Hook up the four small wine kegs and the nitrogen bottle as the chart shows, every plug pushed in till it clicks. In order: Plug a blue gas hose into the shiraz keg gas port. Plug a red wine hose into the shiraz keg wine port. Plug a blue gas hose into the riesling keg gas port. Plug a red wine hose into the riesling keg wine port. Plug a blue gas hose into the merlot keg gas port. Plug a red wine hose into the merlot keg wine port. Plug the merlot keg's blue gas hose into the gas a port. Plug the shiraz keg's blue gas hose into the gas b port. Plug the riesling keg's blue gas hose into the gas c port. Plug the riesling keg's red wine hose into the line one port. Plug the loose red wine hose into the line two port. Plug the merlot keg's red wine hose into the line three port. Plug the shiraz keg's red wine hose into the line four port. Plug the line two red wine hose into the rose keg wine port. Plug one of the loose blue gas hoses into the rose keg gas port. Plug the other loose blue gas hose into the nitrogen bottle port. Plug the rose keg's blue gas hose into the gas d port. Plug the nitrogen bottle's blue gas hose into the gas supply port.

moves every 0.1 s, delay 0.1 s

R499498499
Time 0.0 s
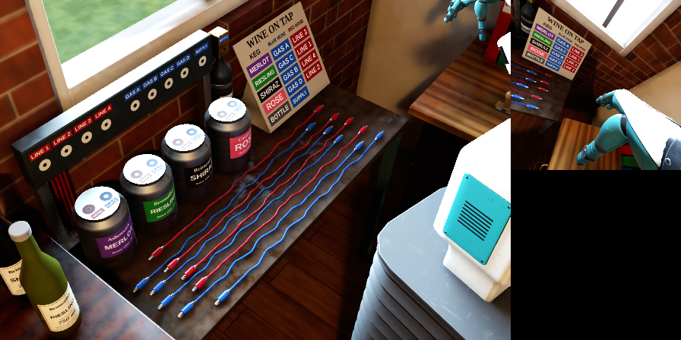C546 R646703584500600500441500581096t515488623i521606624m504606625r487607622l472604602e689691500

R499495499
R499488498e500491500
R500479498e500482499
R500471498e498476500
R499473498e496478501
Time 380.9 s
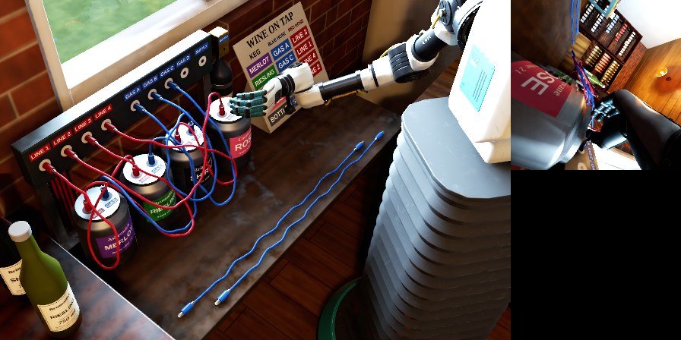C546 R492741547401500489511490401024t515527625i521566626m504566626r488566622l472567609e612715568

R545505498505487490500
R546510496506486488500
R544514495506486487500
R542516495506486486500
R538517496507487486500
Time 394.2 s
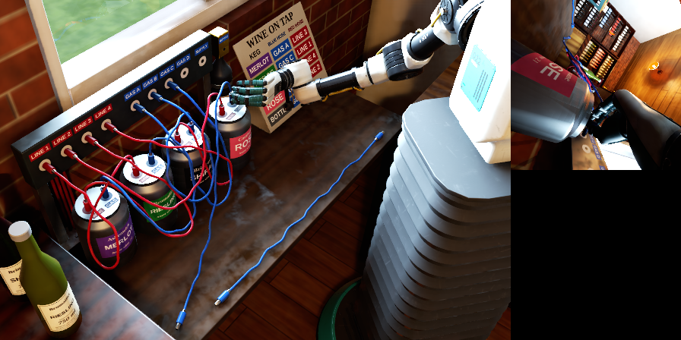C546 R489742556401497489511482402008t513535625i522557627m504558627r487551623l472549610e602716564

R501510501498501498500
R501510501
hold
hold
R501510501500500498500
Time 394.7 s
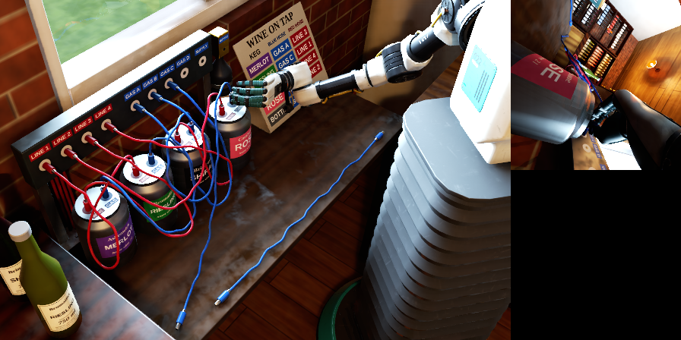C546 R489743556401497490511479403008t512537624i522558628m504560627r488546621l472549610e601717563

R500508501499500500500
R501508501
R501508501500501499500
hold
hold
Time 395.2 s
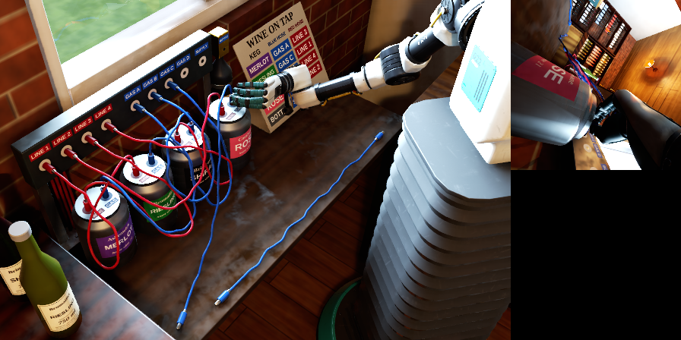C546 R489744556401495489512478403008t511537624i522558628m504561627r489544620l472549610e600718561

R500502500500501499500t507531486i497477491m501486494
R501496499500500500500t502511497i499492498m500495499
R502496499t499499500i498501500m500501500r500501500l500501500
R505496499t499497500i495505501m500504500r500504500l500504500
R512495500t499496499i497505499m500505499r500506500l500505500
R520494500t502490499i498512498m500509498r500514501l499516501
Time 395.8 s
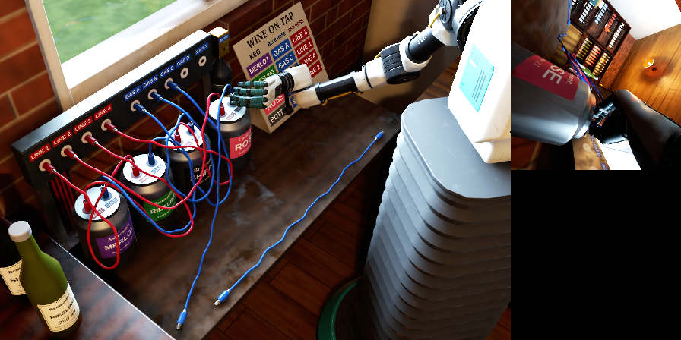C546 R490743557401495489512477403014t511534624i523561628m504564627r489547619l472552609e603717563

R528493501t503494500i498509498m500503499r499517502l500513500
R533492503500499499500t503497500i499503498m500500499l500508499
R536496508503495495500m500497499r499508501l501505499
R536501511506491491500t501501500i500497499
R535506513508488489500i500498500
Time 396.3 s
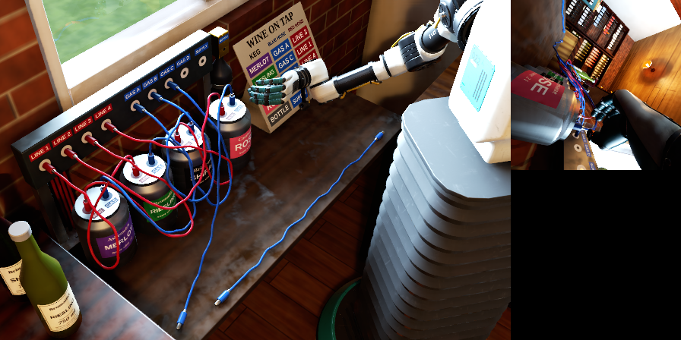C546 R505741559401500485514479403024t514528624i521567625m504566625r488565621l472566609e618708575

R534509513508488487500t501500500
R532510511508488486500
R529511508508489486500
R527512506509490486500
R525513503509491486500
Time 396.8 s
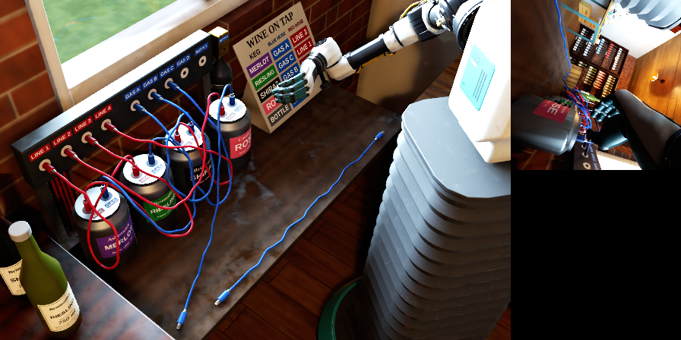C546 R521748564409525468530487405023t515528624i521565625m504566625r487566621l473568609e621694586

R524513501510490485500
R522514499509491486500
R522514498510491486500
R522514497510491485500
R523513496510491484500
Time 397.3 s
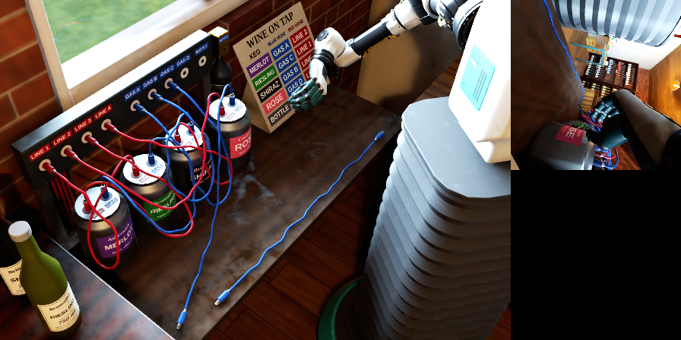C546 R534757565424551461542494410023t515528624i521565625m504566625r487566621l473568609e620685591

R524514495510492485500
R525514495510492485500
R526513496510492485500
R528511496510492485500
R529511496511492485500
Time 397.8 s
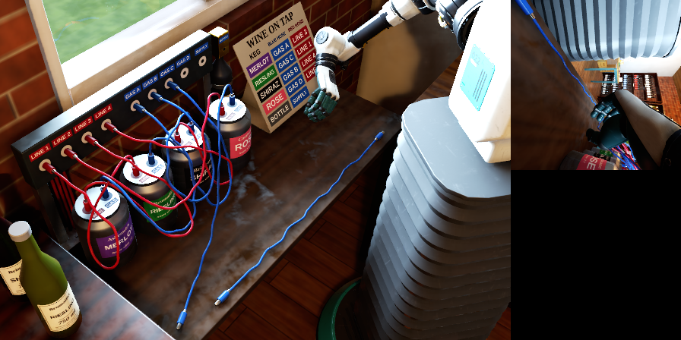C546 R547765563446575463553497416023t515528624i521565625m504566625r487566621l473568609e618679594

R530510497511492486500
R531510497510492486500
R532508497510492485500
R533507497511492485500
R535505498512492485500
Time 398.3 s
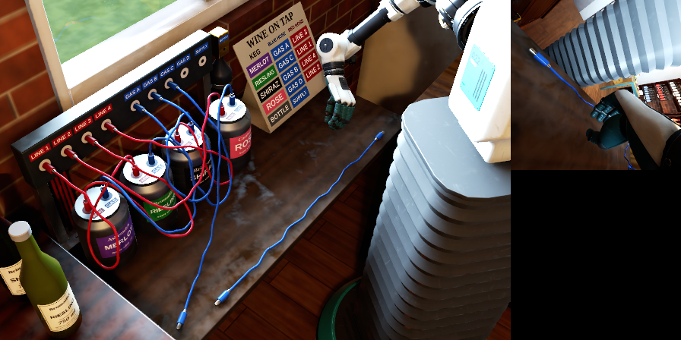C546 R564772562471592472564497423023t515528624i521565625m504566625r487566621l473568609e616676595

R536504499511492486500
R537502500512493486500
R538501501512493487500
R540499503513492488500
R540499504513492489500
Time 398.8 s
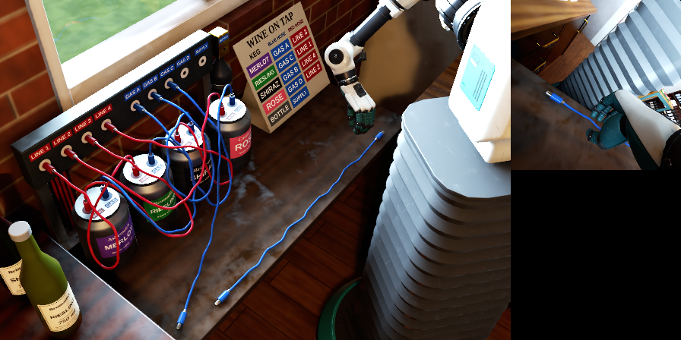C546 R586775564498600492574496432023t515528624i521565625m504566625r487566621l473568609e615670597

R533499505512494492500
R523500504510496495500
R511499502506498498500
hold
R500498499
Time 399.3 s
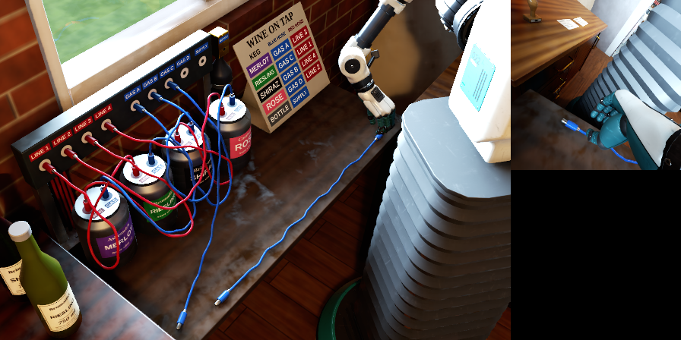C546 R597775566505600507578500437023t515528624i521565625m504566625r487566621l473568609e612666598

hold
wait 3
R498498499
hold
hold
hold
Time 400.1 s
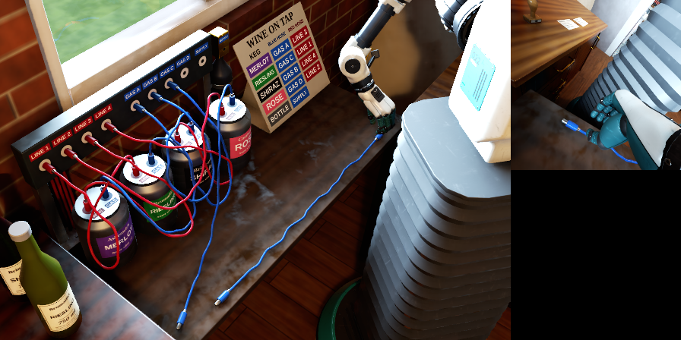C546 R596775566506600507578500437023t515528624i521565625m504566625r487566621l473568609e612666598

R503513505
R507527509
R509532508
R507526506501500500500
R503521503
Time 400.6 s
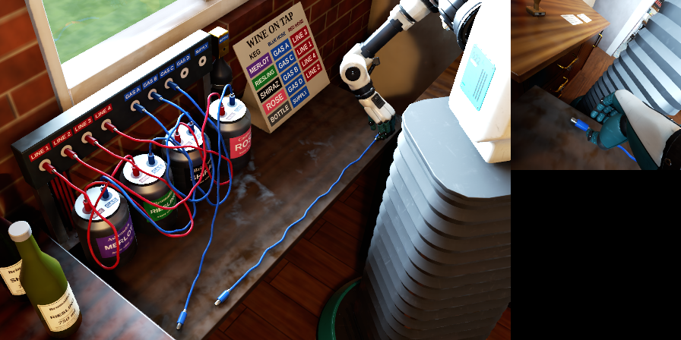C546 R599786570506600506578500437023t515528624i521565625m504566625r487566621l473568609e625683592

R500517500
R499513499
R500509499
R500504499
hold
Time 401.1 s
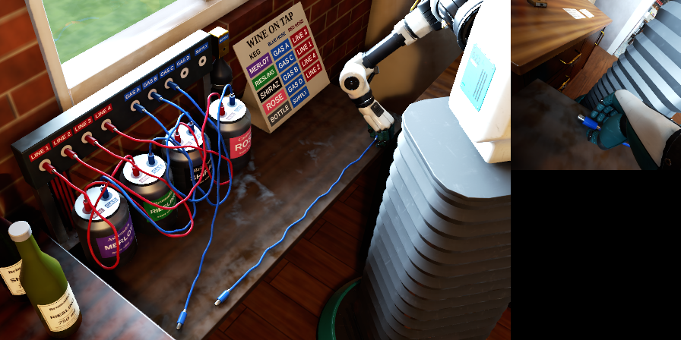C546 R600792570506600507578500437022t515528624i521565625m504565624r487566621l473568609e628690588

Rt500504500i500498500
Rt501509498i500495499m500500501
Rt501515496i500493498m500498500
Rt501511497
R499499500t500501500i500500499m500501501r500501500l500501500
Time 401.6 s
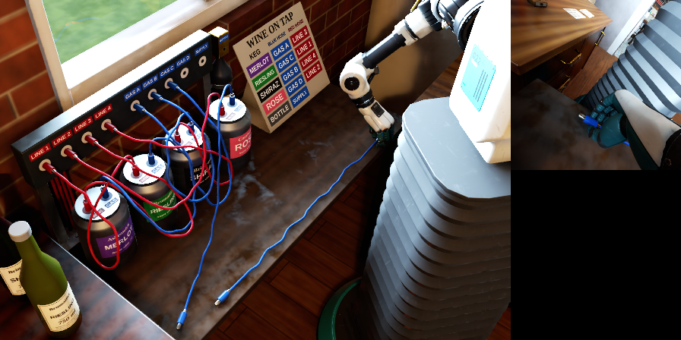C546 R600792570506600507578500437012t515536622i521562625m504564624r487566621l473568609e628690588

Rt500493501i500503500m500503501r500502500l500502500
Rt500491502i500504501m500503502
Rt500492501i500504501m500503501
Rt500496501m500503502
Rm500504502
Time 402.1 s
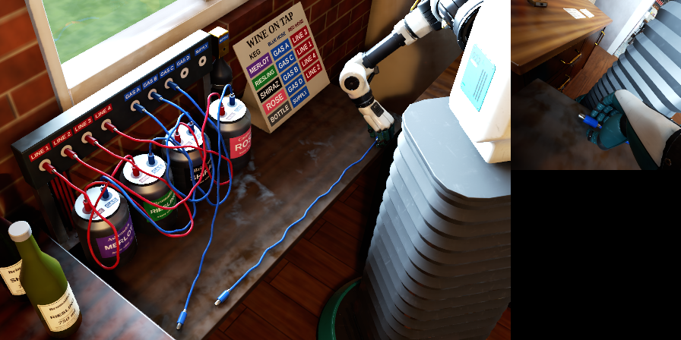C546 R599792570506600507578500437024t515527624i521567625m504565624r487568621l473569609e628690588

Rt500504501i500495500m500498502r500495500l500495500
Rt500505500m500497501
R499501500t500506500i500495500m500496501r500495500l500495500
R499502500t500506500i500495500m500495500r500495500l500495500
Rt500505500i500495500r500495500l500495500
Rt500500499i500499500m500496501r500495500l500495500
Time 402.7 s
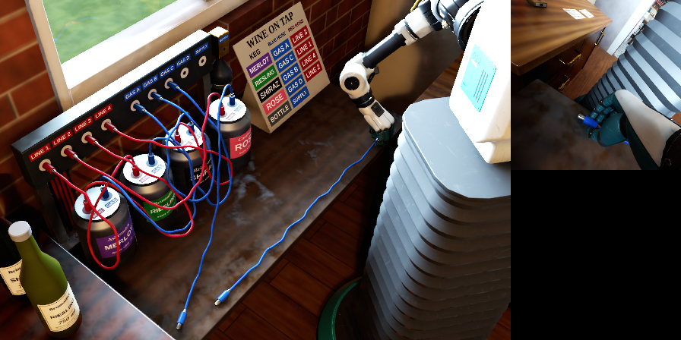C546 R600792570506600507578500437013t515533625i521561626m504561625r487560622l472562609e628690588

Rt500503499i500498499m500501500r500495500l500495500
Rt500507498i500495499m501500500l500497500
R499500501t501515496i500492498m500498500
R499496500t502523492i499487496m500495499
R499488500t503528488i499484494m500494498
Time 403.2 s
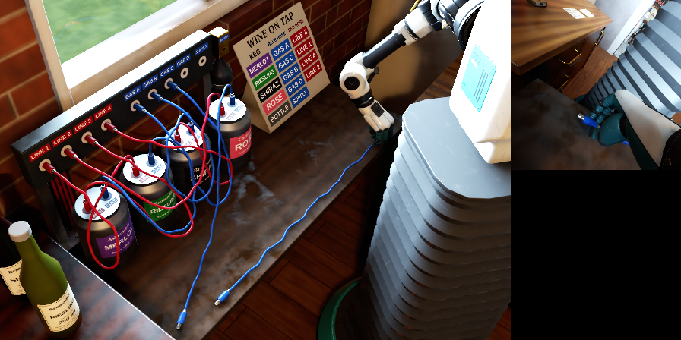C546 R600792570506600507578500437011t515534624i522560626m504560625r487556622l472557609e627690588

R499477499t503528488m500493497l500499500
R500469500i499483493r500498499
R500466499
R499470498t503527488r500497499
R499482498
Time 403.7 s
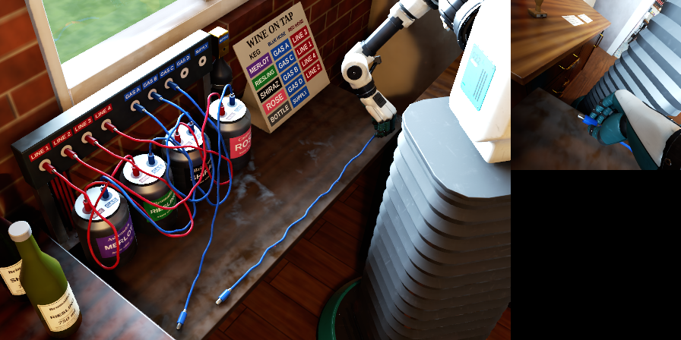C546 R600780571505600507578500437009t515536624i522561626m503559625r487556622l472556609e617670597

hold
R500498499r501495498
hold
hold
hold
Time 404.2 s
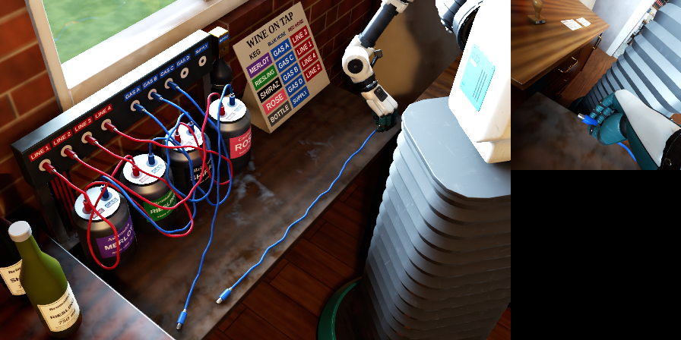C546 R600778570506600507578500437009t515537624i522561626m503559625r487555622l472556609e614666598

hold
R493495499498496500500
R487492499496492500500
R477491499493488502500
R470492500492485504500
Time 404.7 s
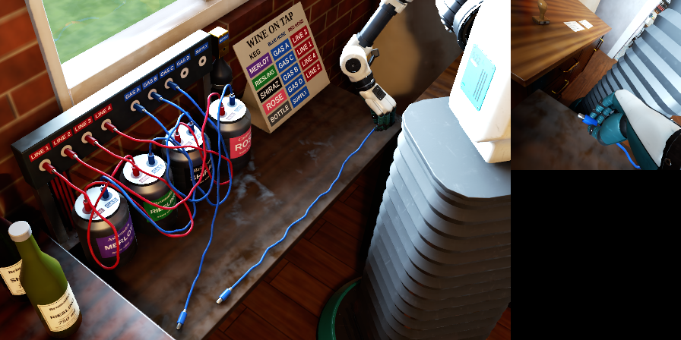C546 R596776570505600504582498443009t515537624i522561626m503559625r487555622l472556609e613668597

R464493501492484507500
R461493502492484508500
R460492503492485509500
R458490504493485510500
R458488504493485511500
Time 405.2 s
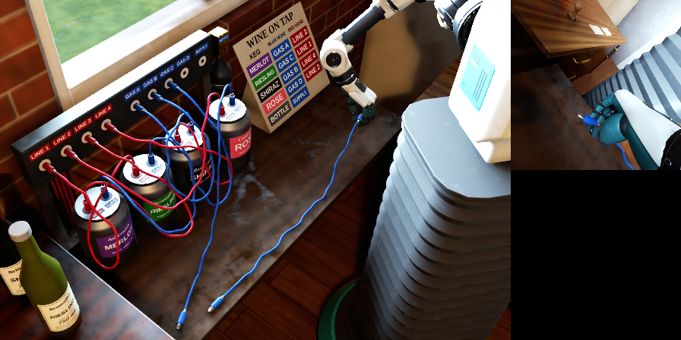C546 R577773571493599489594503467009t515537624i522561626m503559625r487555622l472556609e611675595

R457486505493486512500
R457484506493486513500
R457483506494487513500
R456480506494487513500
R456479506494487513500
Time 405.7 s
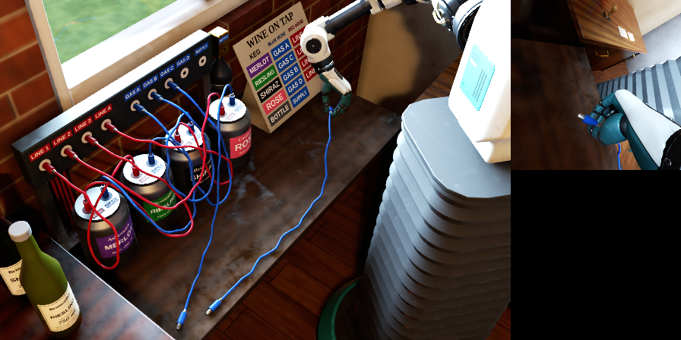C546 R555766574477594473597520489009t515537624i522561626m503559625r487555622l472556609e606675595

R456476506494487514500
R458476506494488515500
R460474506495489515500
R461473505496489516500
R462473504496489516500
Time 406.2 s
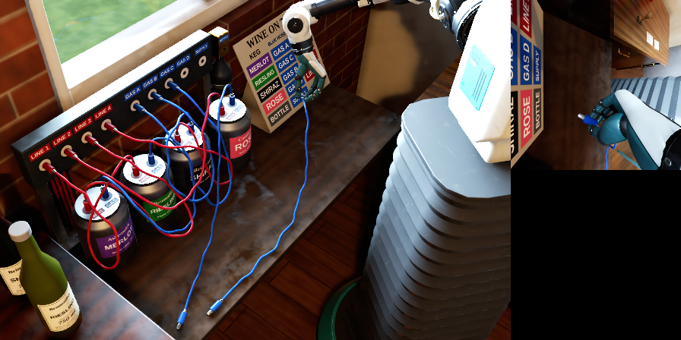C546 R532752577462582456589546508009t515537624i522561626m503559625r487555622l472556609e600674594

R462473503496488516500
R463473503497489516500
R464472502498490517500
R466472502499491518500
R467472503499491518500
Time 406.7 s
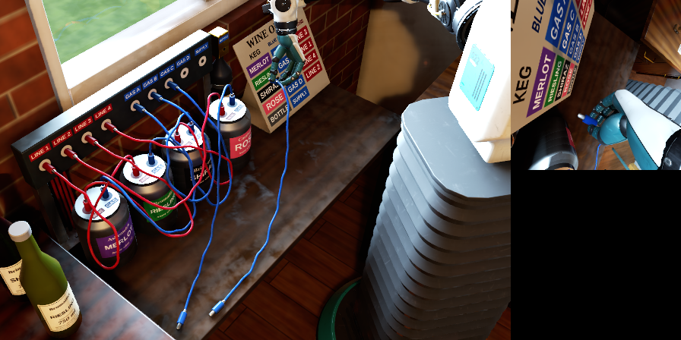C546 R514740578451568445572567519009t515537624i522561626m503559625r487555622l472556609e596673594

R468472504499491518500
R469473504499491518500
R469476504499492518500
R471480503500493518500
R476486503500495515500
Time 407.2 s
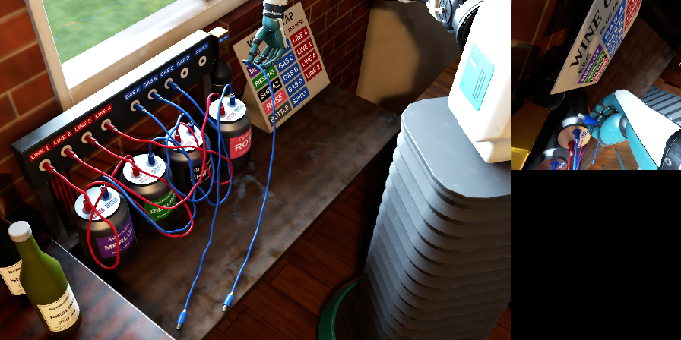C546 R498727580442550436544586527009t515537624i522561626m503559625r487555622l472556609e593674592

R483491503501497511500
R491495501500499506500
R497497500500500503500
R501498499
hold
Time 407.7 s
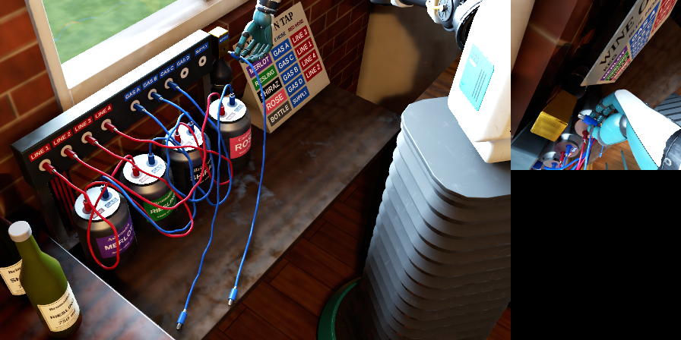C546 R491724582438542433531591529009t515537624i522561626m503559625r487555622l472556609e592676591

hold
R498497500502501501500
R496495502503502502500
R495495504
R496497504
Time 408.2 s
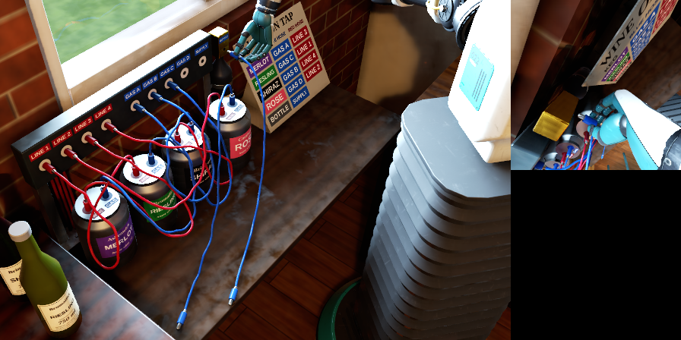C546 R490723583436543436530590531009t515537624i522561626m503559625r487555622l472556609e591676591

R495499503
R495499503
R495499502
R496498502
hold
